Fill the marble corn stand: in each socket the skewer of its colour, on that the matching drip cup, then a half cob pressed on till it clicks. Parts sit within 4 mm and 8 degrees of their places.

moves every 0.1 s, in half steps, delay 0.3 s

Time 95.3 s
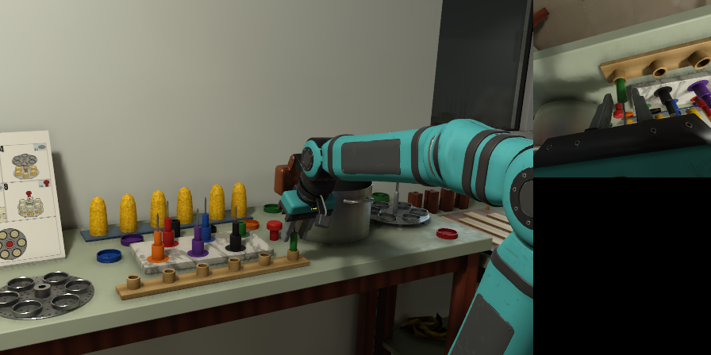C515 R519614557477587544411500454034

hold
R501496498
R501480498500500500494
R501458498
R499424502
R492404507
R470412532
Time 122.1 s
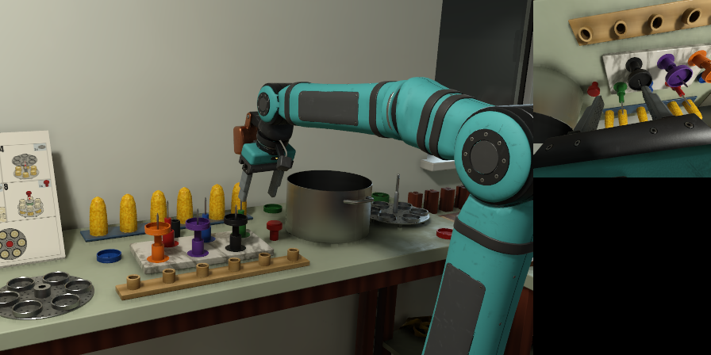C515 R501592566480593530416500446070

R642498549506504501500
R642498548
R641498550504504500500
R642498551504504500500
R642500551506504501500
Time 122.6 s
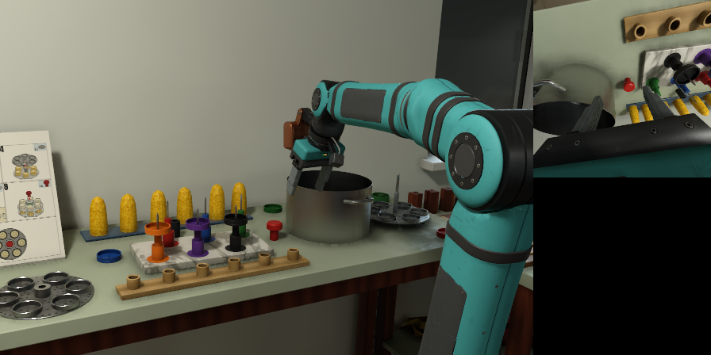C515 R529591576479592533415499447070

R642500550506504501500
R643500550506504501500
R642498551
R642498550504504500500
R642500550504504500500
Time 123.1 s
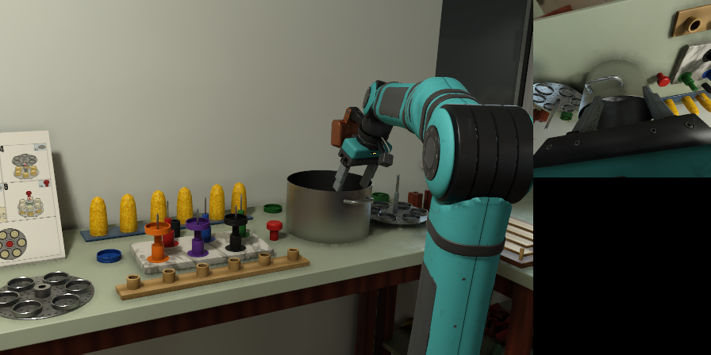C515 R556591586478590536414499449070

R642502549506504501500
R640506549506504501500
R639514550
R636524548504504500500
R632542547504504500500
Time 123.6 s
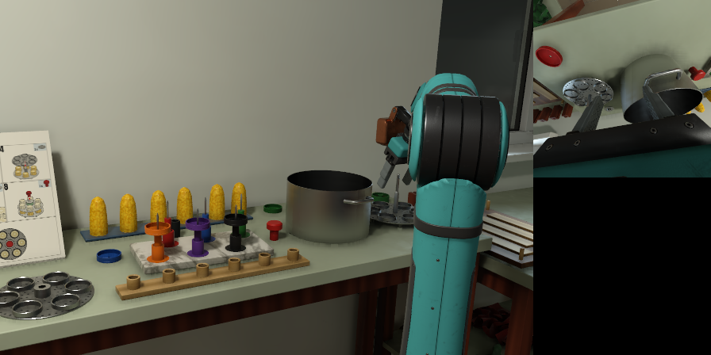C515 R584591596477589540413499451070

R625558543504504502500
R605582536504502502500
R584596529504502502500
R556596518
R532582508
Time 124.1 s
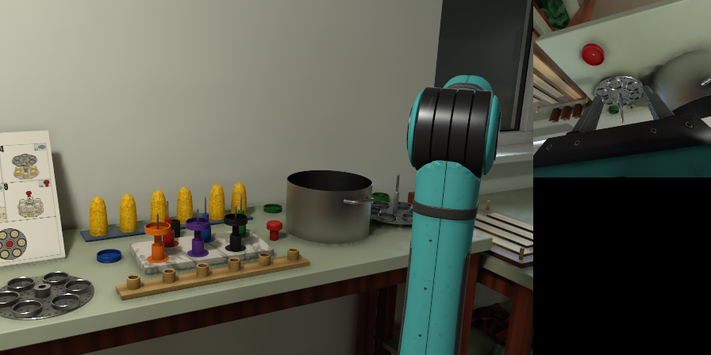C515 R611597606477587543412500453070

R512552502
hold
hold
hold
hold
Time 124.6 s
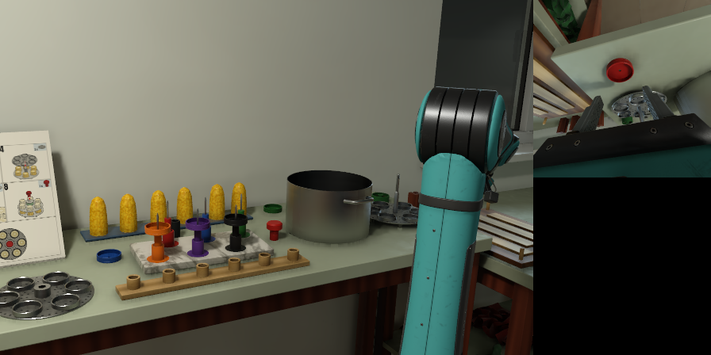C515 R623614610476587544411499454070

hold
hold
R497496496
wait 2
R496512495
R494528495
R494544495
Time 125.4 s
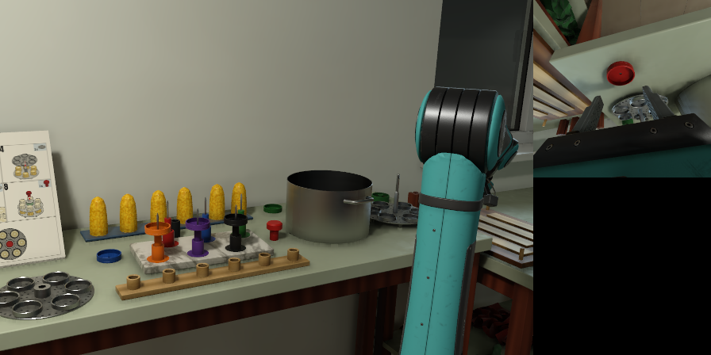C515 R623615610477587544411499454070

R494552495
R497546496
R497534496
R499518497
R499508497501500498479
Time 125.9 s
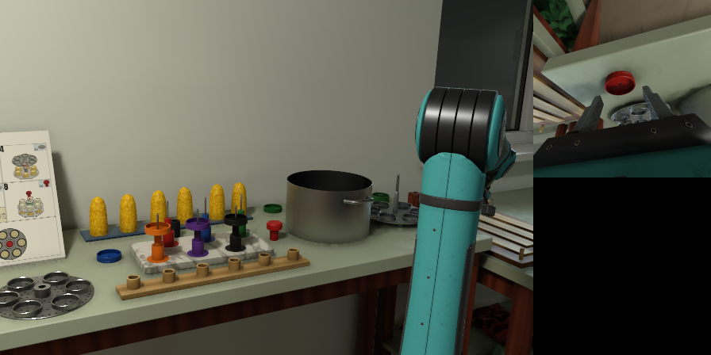C515 R622622610477587544411499454070

hold
R499500497
R499500497500500500493
R499494497
R497476496
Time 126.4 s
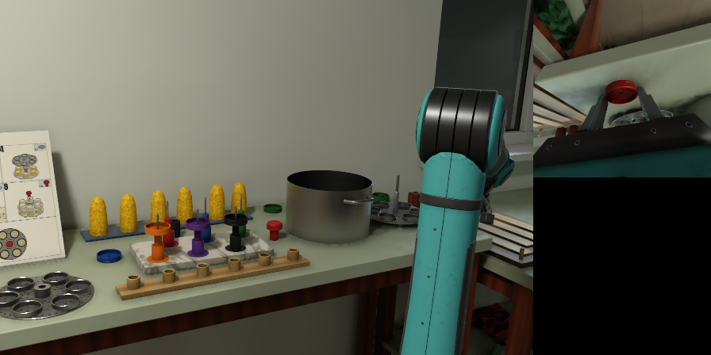C515 R622626610477587544411500454053

R496448495
R487410495
R475380492
R455368488
R437368483
R414382478
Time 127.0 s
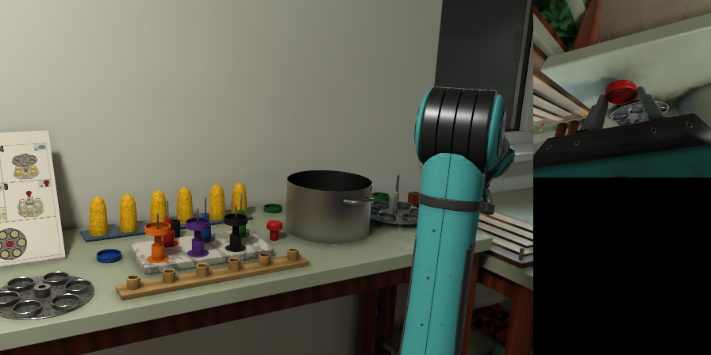C515 R621618610477587544411500454053

R395400473
R379422469
R366442467
R360460466
R356474464
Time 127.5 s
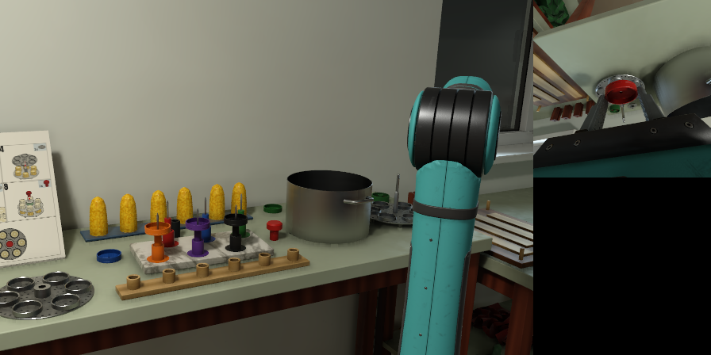C515 R606595606477587544411500454053

R355486463
R353492463
R352496464
R352496464
R353498463
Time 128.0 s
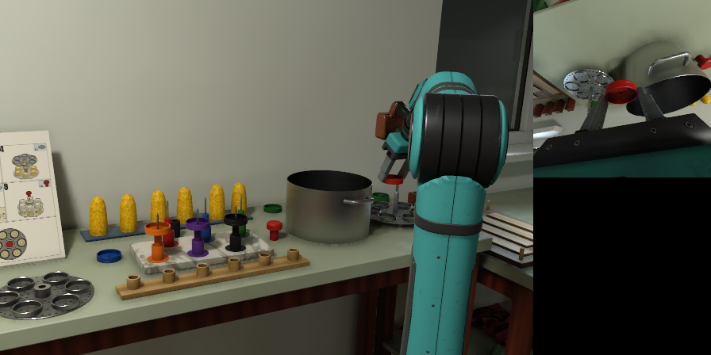C515 R578588600478587544411500454053

R353498463
R353498463
R354496465
R354498465
R354498465
